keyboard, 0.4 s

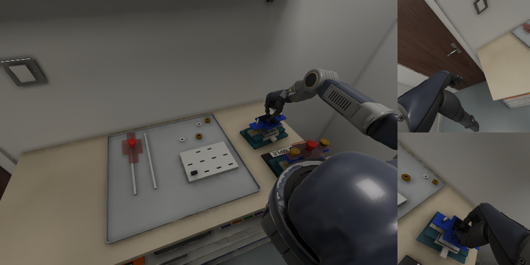R 295 469 588, -1 100 1, -41 -1 91, 0, tips 16 36 124, 16 57 125, 7 45 63, -10 43 56, -22 41 51. L -562 260 -60, 0 100 0, 56 0 -83, 96, tips 15 12 123, 21 -106 124, 4 -106 125, -13 -107 122, -28 -104 102. Base. Head -34 44. Camera 606, 0 70 72, 100 0 0

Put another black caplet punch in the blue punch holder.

R> d1 f1 i2 e1 x1
